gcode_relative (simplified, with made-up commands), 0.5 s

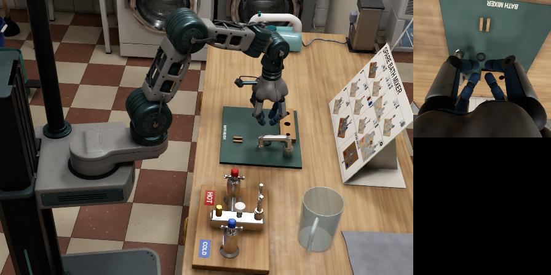R 603 109 112, 2 1 -100, 77 63 2, 24, tips 0 -21 158, 21 0 157, 0 21 157, -21 0 157. Base. Camera 187 -1316 1221, 12 77 -63, 99 -13 3

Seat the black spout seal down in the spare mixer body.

G91 G1 X1.0 Y4.4 Z-22.3 A-0.5 B1.0 C-0.2 S24.0
